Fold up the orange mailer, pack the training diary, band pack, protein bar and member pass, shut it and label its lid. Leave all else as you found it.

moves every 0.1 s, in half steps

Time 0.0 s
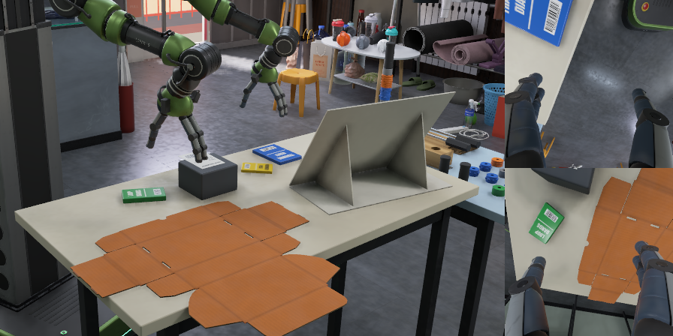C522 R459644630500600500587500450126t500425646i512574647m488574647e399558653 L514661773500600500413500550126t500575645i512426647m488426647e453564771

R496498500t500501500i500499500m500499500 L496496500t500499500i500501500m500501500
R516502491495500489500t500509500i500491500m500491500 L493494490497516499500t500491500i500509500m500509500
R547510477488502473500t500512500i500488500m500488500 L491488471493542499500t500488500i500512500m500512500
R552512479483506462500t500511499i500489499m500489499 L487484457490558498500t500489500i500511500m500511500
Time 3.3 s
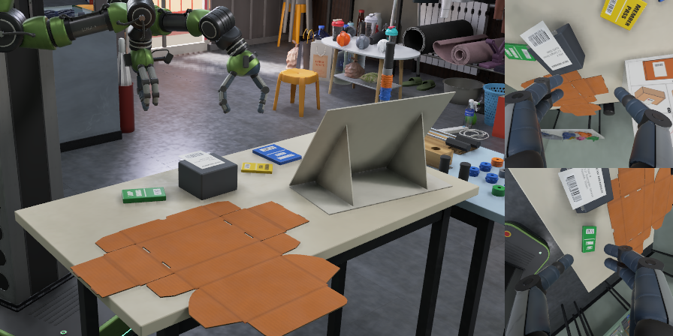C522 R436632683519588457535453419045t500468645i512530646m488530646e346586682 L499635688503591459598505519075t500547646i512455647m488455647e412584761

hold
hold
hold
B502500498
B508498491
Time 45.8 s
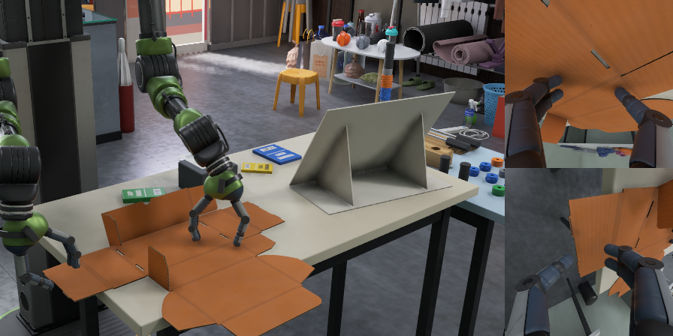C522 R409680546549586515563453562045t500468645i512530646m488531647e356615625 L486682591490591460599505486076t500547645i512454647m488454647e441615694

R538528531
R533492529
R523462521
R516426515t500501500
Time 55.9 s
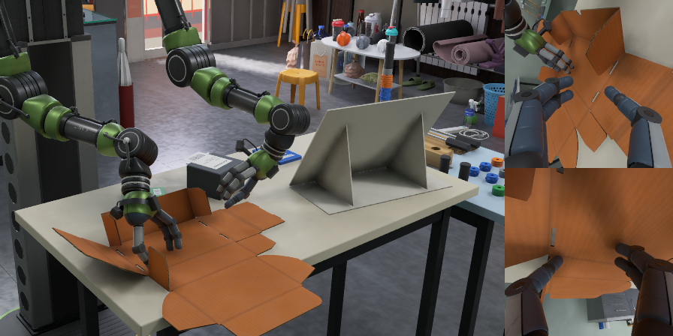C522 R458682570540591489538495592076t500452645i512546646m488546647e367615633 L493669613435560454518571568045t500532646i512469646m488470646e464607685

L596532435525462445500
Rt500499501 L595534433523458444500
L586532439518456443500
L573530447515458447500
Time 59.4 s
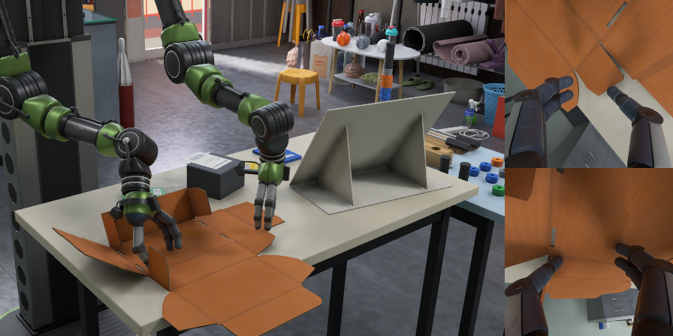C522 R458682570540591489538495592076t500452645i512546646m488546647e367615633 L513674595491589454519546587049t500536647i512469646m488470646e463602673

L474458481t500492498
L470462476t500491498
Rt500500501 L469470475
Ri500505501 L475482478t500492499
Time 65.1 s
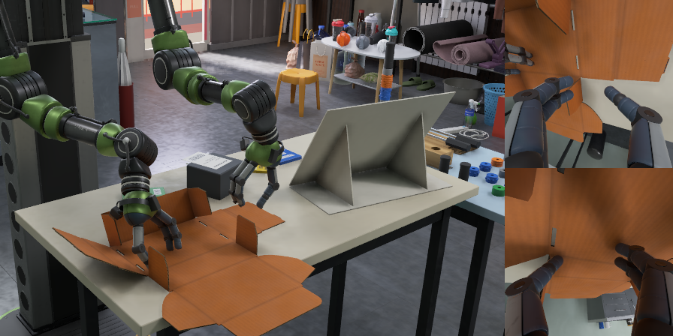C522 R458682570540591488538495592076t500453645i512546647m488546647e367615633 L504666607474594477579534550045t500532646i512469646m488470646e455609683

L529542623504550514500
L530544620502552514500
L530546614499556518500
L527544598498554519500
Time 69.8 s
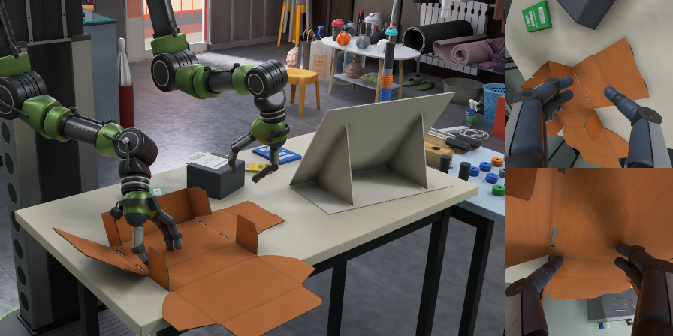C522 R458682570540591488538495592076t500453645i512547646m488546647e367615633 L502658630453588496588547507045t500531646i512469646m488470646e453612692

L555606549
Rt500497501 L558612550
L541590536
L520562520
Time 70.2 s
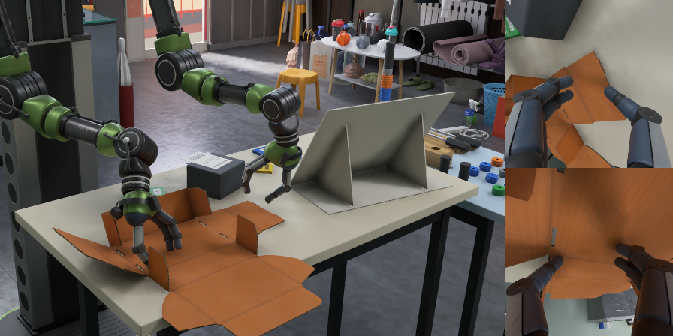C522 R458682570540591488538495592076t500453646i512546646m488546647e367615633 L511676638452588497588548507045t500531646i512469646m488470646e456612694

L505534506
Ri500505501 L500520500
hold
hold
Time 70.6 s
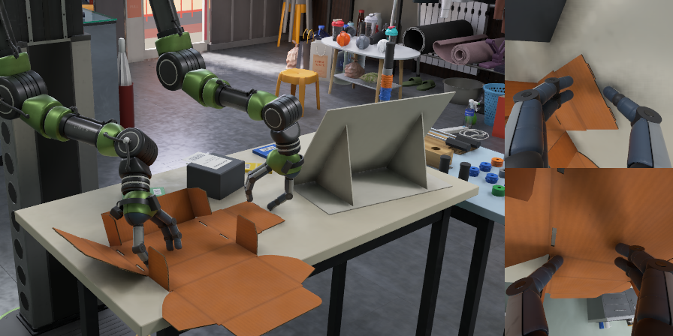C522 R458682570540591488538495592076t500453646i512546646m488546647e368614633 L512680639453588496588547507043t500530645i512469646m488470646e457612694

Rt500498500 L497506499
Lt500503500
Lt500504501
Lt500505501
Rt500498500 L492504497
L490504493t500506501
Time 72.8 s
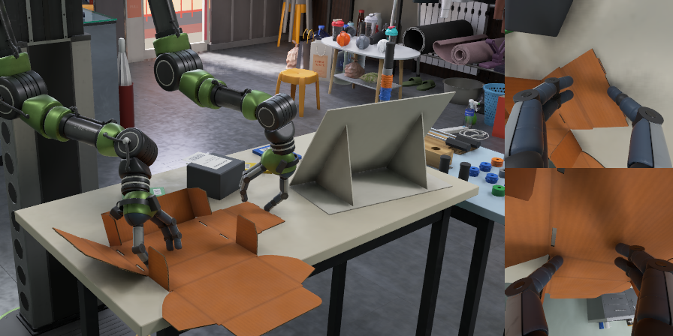C522 R458682570540591488538495592076t500453645i512546646m488546647e367615633 L508679636454589497588546507050t500537647i512469646m488470646e455612694

L492480493t500495499
L492478493t500494499
L489474490t500493499
Rt500499501 L486470489t500492498
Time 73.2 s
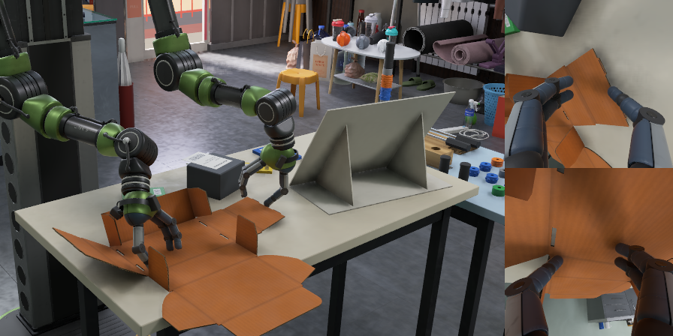C522 R458682570540591489538495592076t500453645i512546646m488546647e367615633 L508676636454589497588546508050t500537646i512469646m488470646e454613694

L485466487t500491498
Ri500507501 L483464486t500490499
L476454480
L470442476t500491499
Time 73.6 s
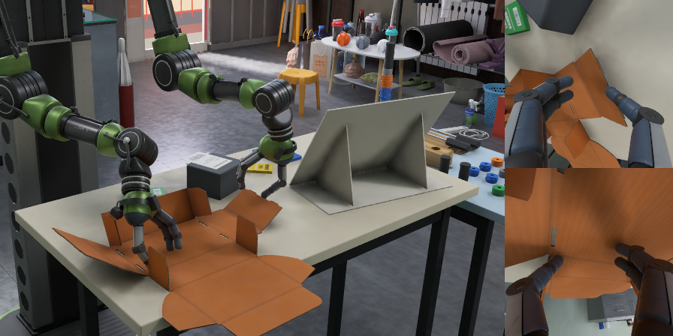C522 R458682570540591488538495592076t500453646i512546647m488546647e367615633 L506669634454589496589546508046t500533645i512469646m488470646e454613694

L463436473t500492499
L463438473
L470456478
Rt500498500
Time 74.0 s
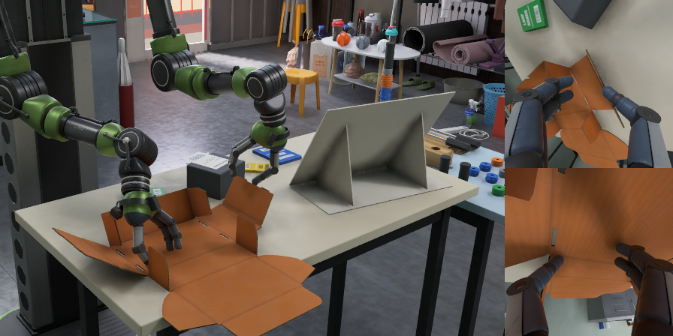C522 R458682570540591488538495592076t500453646i512546647m488546647e367615633 L501659629454589496589546507042t500528645i512469646m488470646e453613692

Ri500506501 Lt500498500
L497498499t500499500
hold
Rt500498500 L504500505t500500501
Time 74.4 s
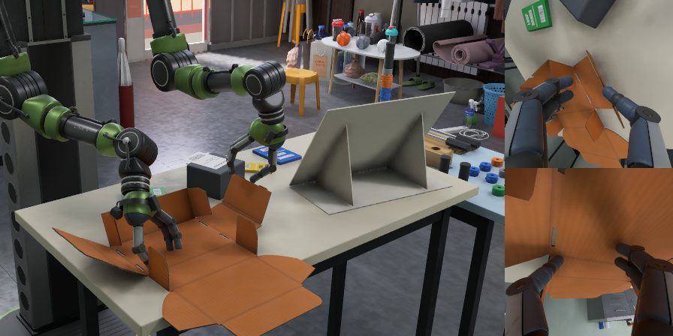C522 R458682570540591488538495592076t500453646i512546647m488546647e367615633 L500658629454588496588547507042t500529645i512469646m488470646e453613692

Ri500506501 L527502525
L552510547t500501500
L565548556
L558592550t500501499
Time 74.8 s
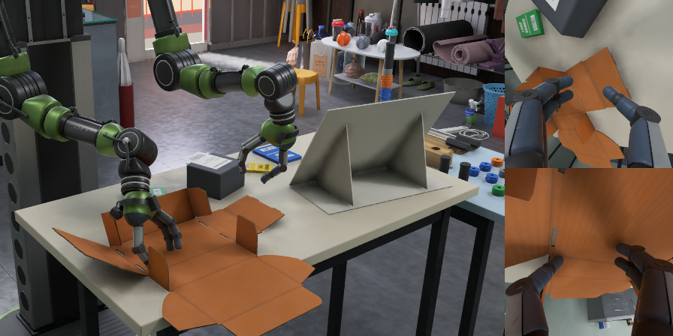C522 R458682570540591488538495592076t500453645i512547647m488546647e367615633 L508662636453588496588547507043t500530645i512469646m488470646e455612694

Ri500505501 L534620531t500502500
Rt500498500 L509618509
L485578487
Rt500498500 L468530473499498498500
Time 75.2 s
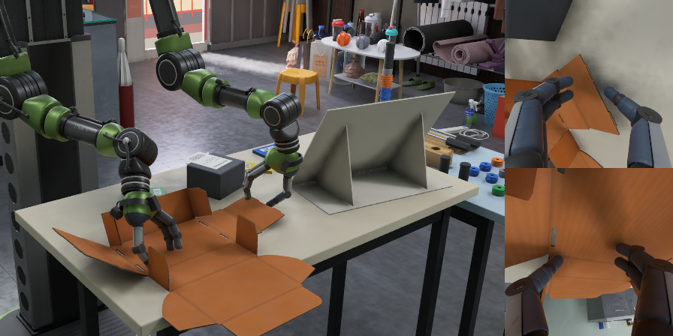C522 R458682570540591489538495592076t500453645i512547647m488546647e367615633 L510679638453588497588547507045t500531646i512469646m488470646e456612694

Ri500505500 L466482469495484494500
L471454474493468490500
Ri500504500 L477438478490454487500
L477432478490450487500
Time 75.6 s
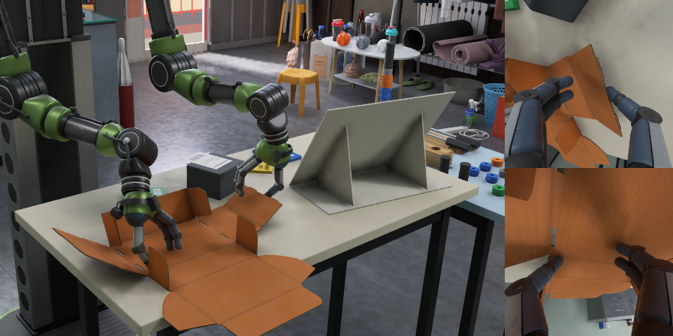C522 R458682570540591488538495592076t500453645i512547646m488546647e367615633 L506674633458590487588543518045t500532646i512469646m488470646e451614696

Ri500504501 L464414464486442489500
L450396448484434490500
Ri500504501 L428392427481434491500
Rt500498501 L414402416481440493500
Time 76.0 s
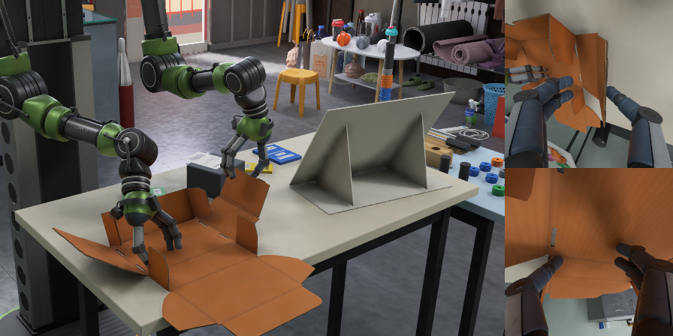C522 R458682570540591488538495592076t500453645i512547646m488546647e368615633 L497655623476590464577540549046t500532646i512469646m488470646e444616700

L399426408489460494500
L397450408
Ri500503501 L424474434
L465488467t500498499
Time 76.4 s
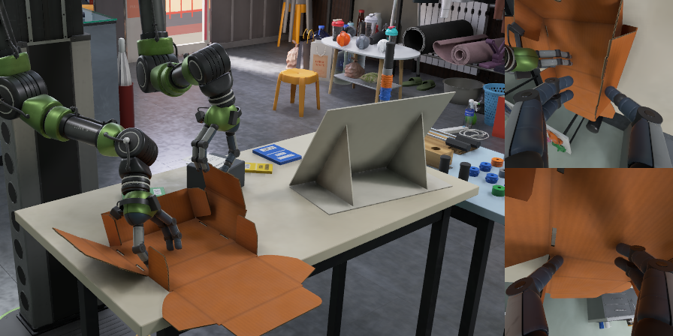C522 R458682570540591488538495592076t500453646i512547646m488546647e368615633 L482647609484589458571540558046t500532646i512469646m488470646e441615696

L521492517
L564488554
L594492580t500499500
Ri500502502 L605500591
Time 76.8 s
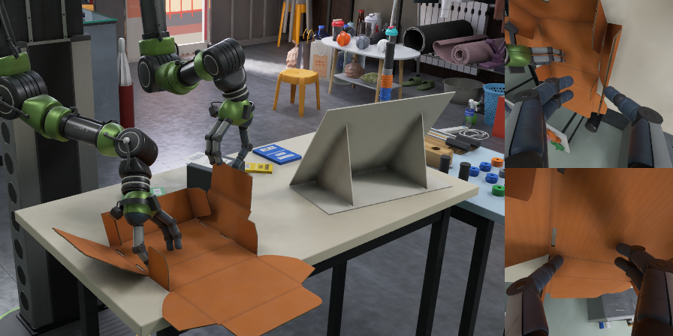C522 R458682570540591488538495592076t500453646i512547646m488546647e368615633 L490645616483589458571541557045t500531645i512469646m488470646e442616698

L595508584
L581510571t500501500
Rt500498500 L551508545
L525504522
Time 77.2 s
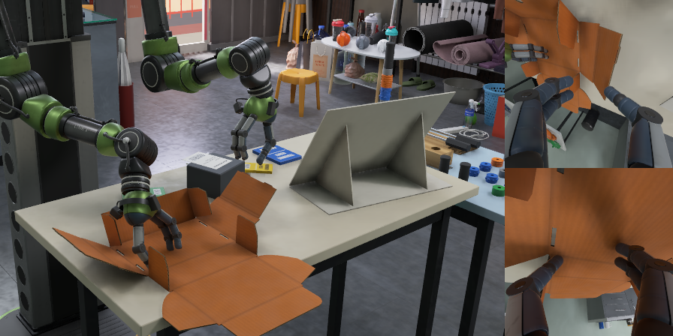C522 R458682570540591488538495592076t500453646i512546647m488546647e367615633 L505647629482589458571541557045t500532645i512469646m488470646e445616701

hold
Ri500503501
hold
R496520502i500502500
L500502500
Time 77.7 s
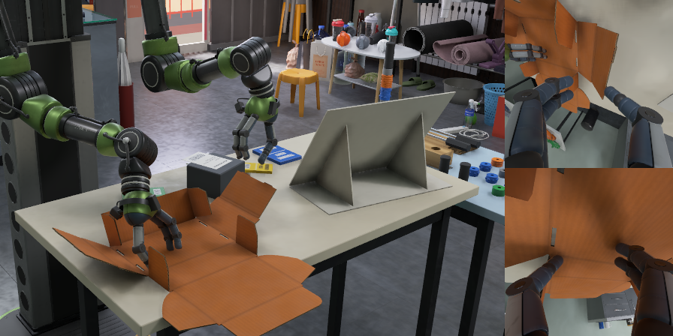C522 R458682570540591488538495592076t500453646i512546647m488546647e367615633 L505647629483589458571541557045t500532645i512469646m488470646e445616701

Re505486498 Le497488503
R496520502t500498500e507474497 Le495478504
Re511462495 Le493466508
Re514454492 Le493462508
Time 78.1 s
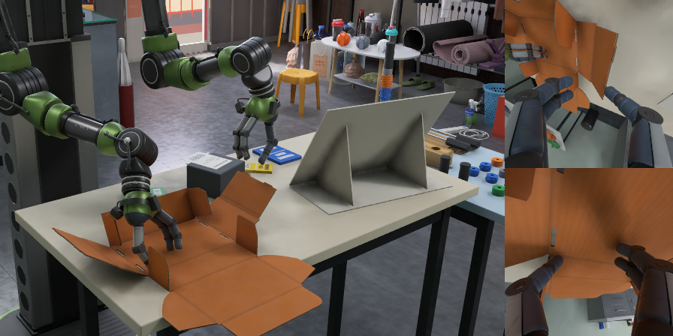C522 R458682570540591488538495592077t500453645i512547646m488546647e368611633 L505647630483589458571541557045t500532645i512469646m488470646e444613702

Re516450491 Le493456508
Re517446490 Le493454508
Re519446489 Le493454508
Re521448488 Le494456505
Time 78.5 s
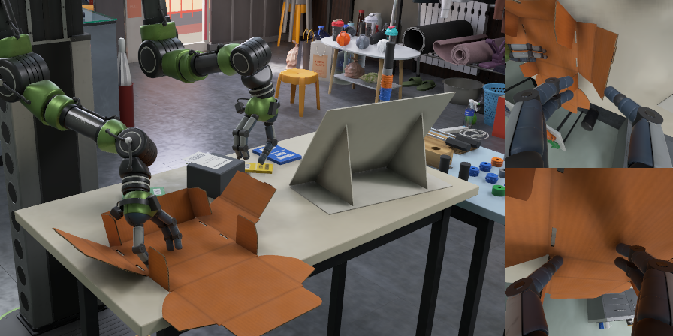C522 R458682570540591488538495592076t500453645i512547646m488546647e371602632 L505647630483589458571541557045t500532645i512469646m488470646e443605703

Re521452488 Le495462504
Re517462490 L499500498e497470503
R496518502i500501502 Le496478502
hold
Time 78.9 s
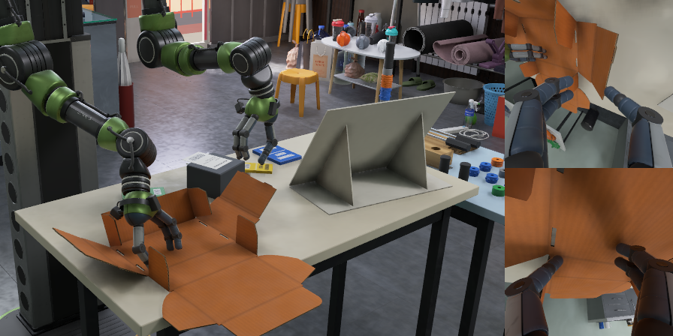C522 R458682570540591488538495592077t500453645i512547646m488546647e373596630 L505647629483589458571541557045t500532645i512469646m488470646e442600704

Rt500499500
hold
L500498500
hold
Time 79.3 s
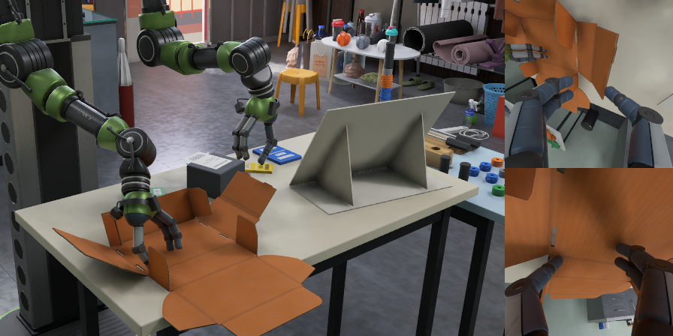C522 R458682570540591489538495592077t500453645i512547647m488546647e373595630 L505647629483589458571541557045t500532645i512469646m488470646e442599704

Rt500499501
R495516502t500504501i500496501m500496500 L500504491502500499500
R493498503t500513500i500488500m500488500 L498520452503500497500t500496500i500503500m500503500
R490480507500504500500t500512500m500488500 L496538405506500493500t500498500i500502500m500501500
R490468518501516482500t500512500m500488500 L494550371507500492500t500494499i500504499m500505499
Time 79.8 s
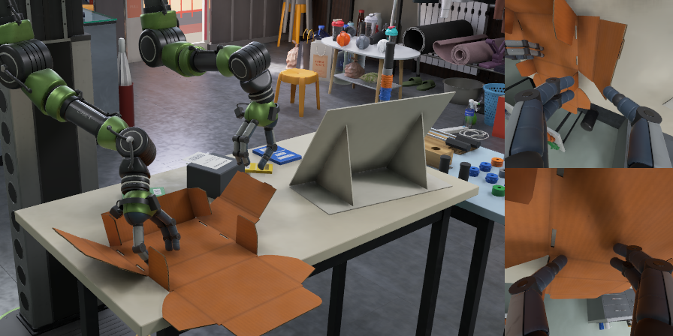C522 R457682571540591489539495592060t500462645i512540647m488537647e372596631 L506650623484590459572539558041t500530645i512471646m488471646e444598700

R495456528504532461500t500512500i500488500m500488500 L492554361507500492500t500501500i500500501m500499500
R496452550512546449500t500512500i500488500m500489500 L491554359507500490500i500499501
R497446565521554449500t500505500i500489500m500495500 L489552369507500490500m500498501
R496442579530558455500t500504500i500495500m500496500 L491534407
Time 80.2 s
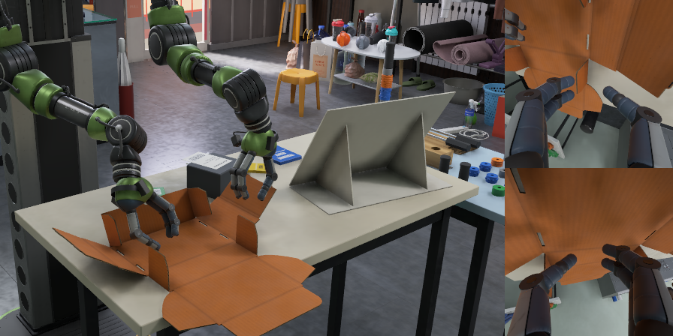C522 R457674577557580482556478580035t500474646i512526647m488525647e361599638 L505660599488593464574532559042t500530645i512471647m488471646e452592681

R495444586540558462500t500505499i500497499m500496499 L496518453
R495446590546556466500t500514496i500492497m500489497
R495448595549554469500t500504499i500496499m500497499 L500500500499498498500
R494452597552554470500t500496501i500501501m500503501
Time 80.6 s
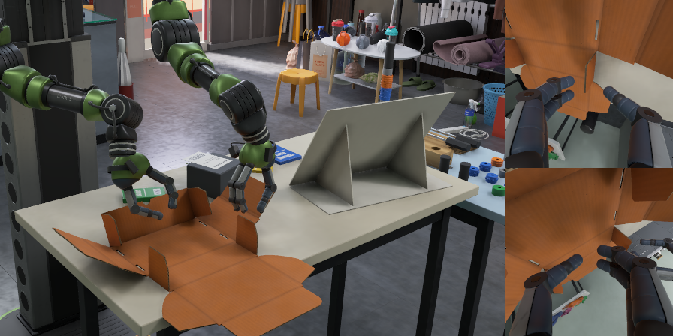C522 R456664592567571479570448549019t500483643i512520645m488518645e352600643 L505662593490593465574531560043t500530645i512471647m488471647e454588675

R492458598553554472500m500505502
R491466596556552473500
R491474596556550473500
R492482594557548472500
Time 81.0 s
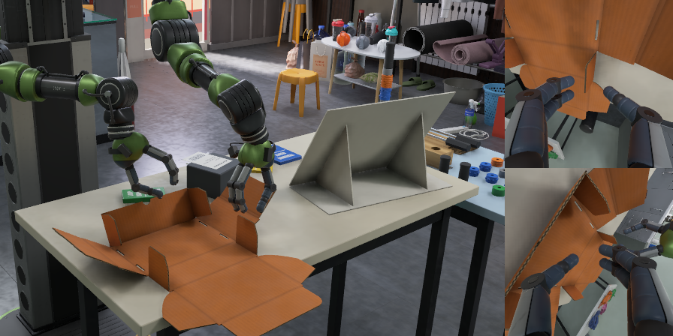C522 R455658606571567478570429511029t500476645i512523647m488523647e344600646 L504662593491593465574530560043t500530645i512471647m488471647e454589675

R492492594558548474500
R491508592561548475500 L499498503
R490524588563548478500
R491548581563548484500
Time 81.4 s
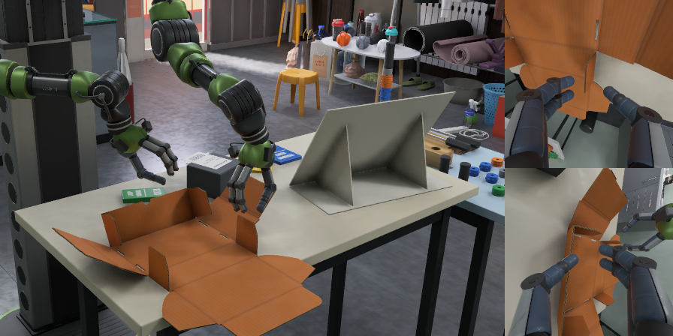C522 R454658624575563479553424461030t500476645i512523647m488523647e337600647 L505662593491593465574530560043t500530645i512471647m488471647e454589675

R493574571563546493500
R496604554560542506500
R499618536554536517500
R501590517536524517500
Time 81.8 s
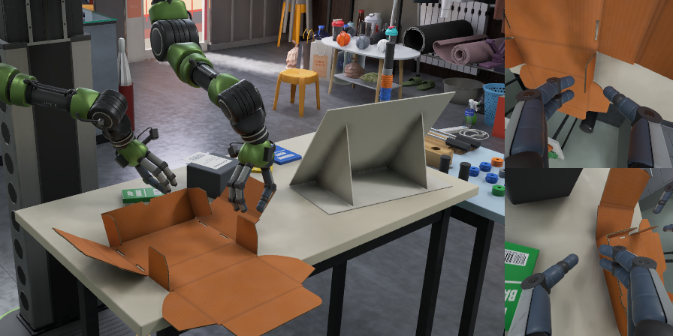C522 R452671634570569482540442429030t500476645i512523647m488523647e339600646 L504662593491593465574530560043t500530645i512471647m488471647e454589675

R501548506
R499514503506502504500
hold
hold
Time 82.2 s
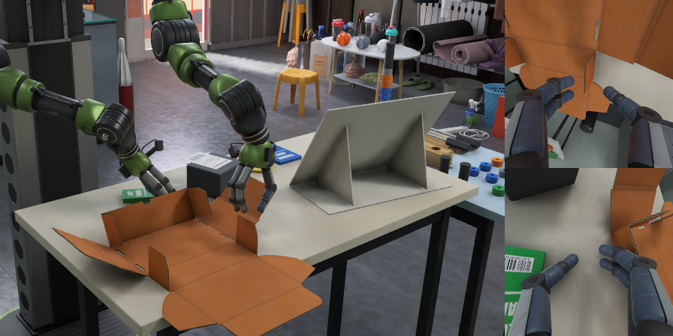C522 R452680635564575486537453420030t500476645i512523647m488523647e343600646 L505662593490593465574530560043t500530645i512471647m488471647e454589675

hold
hold
R499500503
hold
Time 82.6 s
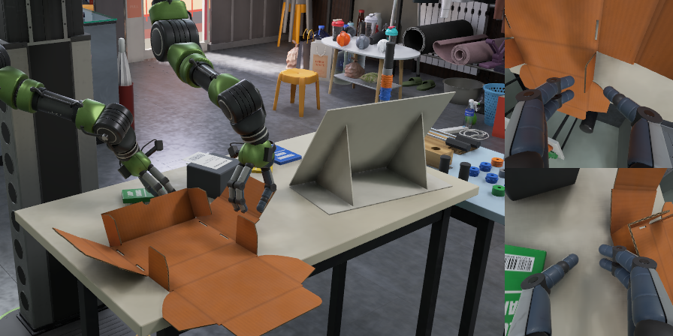C522 R452680635564575486538453420030t500476645i512523647m488523647e343600646 L505662593491593465574530560043t500530645i512471647m488471647e454589675

hold
hold
L497524493t500497501i500505500m500505500
L494546483t500496501i500506500
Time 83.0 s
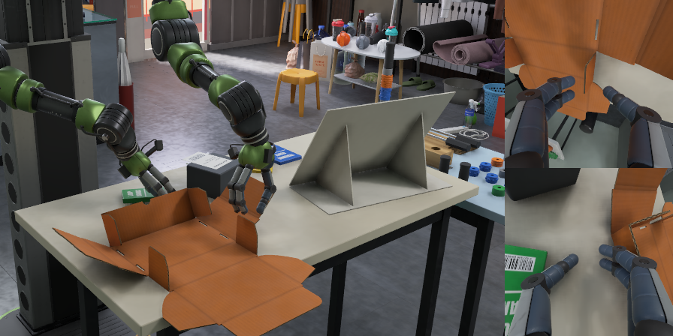C522 R452680635564575486538453420030t500476645i512523647m488523647e343600646 L504664592490593465574530560039t500529646i512473647m488473647e454588675

R498500501 L493556479t500495500i500506500m500506500
L494546481t500494500i500506500m500506500
L495528489t500494500i500506500m500506500
Lt500495500i500506500m500506500
